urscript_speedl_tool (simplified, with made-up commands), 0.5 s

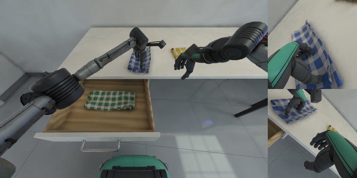R 220 285 324, 0 100 5, -14 -5 99, 50, tips 15 14 124, 21 79 125, 4 79 125, -13 79 122, -28 82 109. L 52 355 491, 0 100 1, -16 0 -99, 70, tips 16 -4 124, 21 -90 125, 5 -90 126, -12 -90 122, -28 -91 108. Base. Head 0 35. Camera 1151, 0 79 62, 100 0 0

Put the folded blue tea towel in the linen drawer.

right: speedl(in_tool([0.000, 0.000, 0.000, 0.00, 0.00, 0.00]), a=5)
right: rq_move(123)
right: set_thumb([0.000, 0.000, 0.000])
right: set_index([0.000, 0.000, 0.000])
right: set_middle([0.000, 0.000, 0.000])
right: set_ring([0.000, 0.000, 0.000])
right: set_little([0.000, 0.000, 0.000])
left: speedl(in_tool([-0.049, 0.008, 0.000, -0.01, -0.01, 0.32]), a=5)
left: rq_move(69)
left: set_thumb([-0.002, 0.002, 0.000])
left: set_index([0.000, 0.002, 0.002])
left: set_middle([0.000, 0.000, 0.000])
left: set_ring([0.000, 0.000, 0.000])
left: set_little([0.000, 0.000, 0.000])
set_base([0.000, 0.000, 0.000])
set_head([0.00, 0.00])
